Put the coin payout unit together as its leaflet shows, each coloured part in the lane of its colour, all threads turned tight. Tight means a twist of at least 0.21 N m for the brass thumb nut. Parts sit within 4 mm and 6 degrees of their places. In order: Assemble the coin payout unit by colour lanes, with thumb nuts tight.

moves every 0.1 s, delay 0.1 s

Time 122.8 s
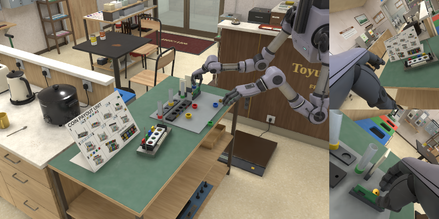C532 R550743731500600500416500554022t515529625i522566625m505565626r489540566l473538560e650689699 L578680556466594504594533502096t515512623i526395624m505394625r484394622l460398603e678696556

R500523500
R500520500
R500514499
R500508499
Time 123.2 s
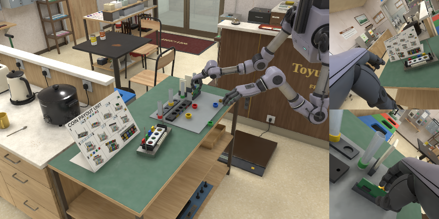C532 R550753731500600499416501554022t515529625i522566625m505565626r489540566l473538560e648688698 L578680556466594504594533502096t515512623i526395624m505394625r484394622l460398603e678696556

R500503500
hold
hold
Rt500504500i500497500m500496500
Rt500506500i500496500m500494500
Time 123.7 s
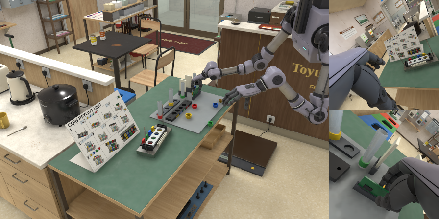C532 R550754731500600500416500554022t515529625i522566625m505565626r489540566l473538560e648688698 L578680556466594504594533502096t515512623i526395624m505394625r484394622l460398603e678696556

Ri500496500m500494500
Rt500505500i500495500m500494500
Rt500505500i500495500m500494500
Rt500505500i500495500m500494500
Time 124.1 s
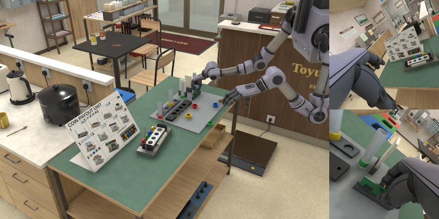C532 R550754731500600500416500554010t515535625i522561625m505558626r489540566l473538560e648688698 L578680556466594504594533502096t515512623i526395624m505394625r484394622l460398603e678696556

Rt500505500i500495500m500494500
Rt500501499i500495500m500499499
R500501500i500495500
Rt501510497i500497499m500494497l500500499
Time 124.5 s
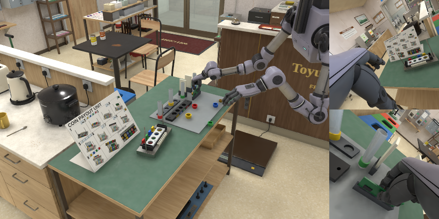C532 R550754731500600500416500554002t515538625i521554626m505554626r489540566l473538560e648688698 L578680556466594504594533502096t515512623i526395624m505394625r484394622l460398603e678696556

Rt502522493i499493496m500488495r500500497l500500497
Rt504531486i499487493m500484492
R500493500t504532485i499485493m500483491r500500497l500500498
R500481500m500482490r500500497l500500498
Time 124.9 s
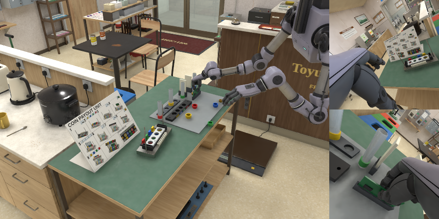C532 R550754731500600500416500554000t515541624i521554625m505554626r489540564l473538557e648688698 L578680556466594504594533502096t515512623i526395624m505394625r484394622l460398603e678696556

R500466500r500500497l500500498
R500454499r500500497l500500498
R498447498500501500500
R497445497500502500500r500501497l500501498
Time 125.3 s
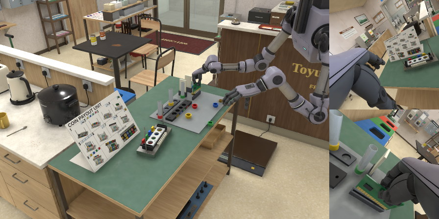C532 R551739731500600500416500554000t515541624i521554625m505553626r489540560l473538555e651689699 L578680556467594504594533502096t515512623i526395624m505394625r484394622l460398603e678696556

R494444495499503500500
R492444492499503500500
R489446488499504500500r500501498l500501498
R488448485500506499500
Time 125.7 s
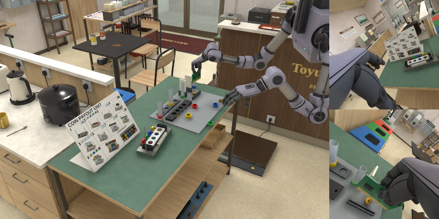C532 R549720729499600499418500557000t515541624i521554625m505553626r488541557l473539553e648687699 L578680556466594504594533502096t515512623i526395624m505394625r484394622l460398603e678696556

R487452485500506500500
R488461487499505500500
R491473490499504500500
R495487495
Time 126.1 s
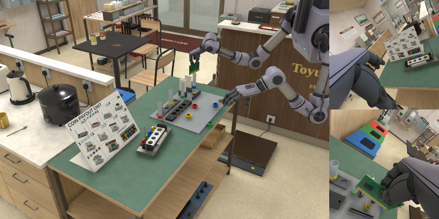C532 R543699722499600498423500564000t515541624i521554625m505553626r488542556l472540551e638682694 L578680556466594504594533502096t515512623i526395624m505394625r484394622l460398603e678696556

hold
hold
hold
B502502504
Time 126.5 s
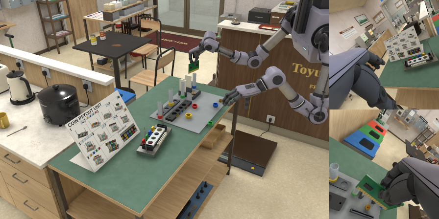C532 R543697721499600498424500565000t515541624i521554625m505553626r488542556l472540551e636681692 L578680556466594504594533502096t515512623i526395624m505394625r484394622l460398603e678696556

B509509515
B518518531
B526528548
B532536560
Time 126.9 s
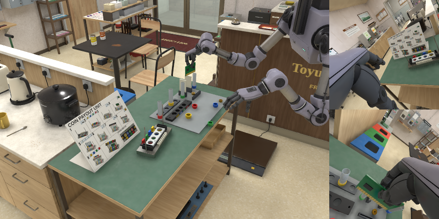C532 R533697708499600498420500560000t515541624i521554625m505553626r488542556l472540551e630681687 L578680545466594502594533508096t515512623i526395624m505394625r484394622l460398603e678696552

B537542568
B539545573
B539545574
R501500500 B537542570
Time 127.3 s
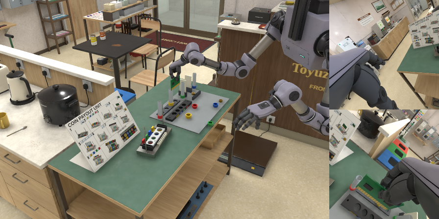C532 R506697656499600498410500543000t515541624i521554625m505553626r488542556l472540551e606681656 L582680505466594495590534526096t515512623i526395624m505394625r484394622l460398603e679696533

B533537562
B527530550
B518519534
B509510518
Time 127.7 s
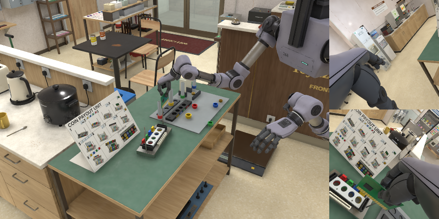C532 R492697609500600498404500528000t515541624i521554625m505553626r488542556l472540551e589681624 L592680473468594490585534541096t515512623i526395624m505394625r484394622l460398603e683696515

hold
hold
hold
hold
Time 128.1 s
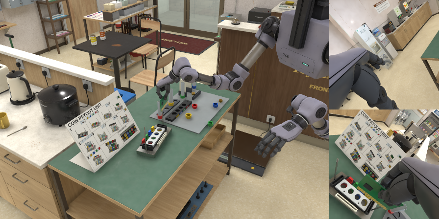C532 R491697605500600498403500526000t515541624i521554625m505553626r488542556l472540551e587681618 L594680470468594489584533542096t515512623i526395624m505394625r484394622l460398603e684696512

hold
Rt505530485i499484492r500501500l500501499
hold
hold
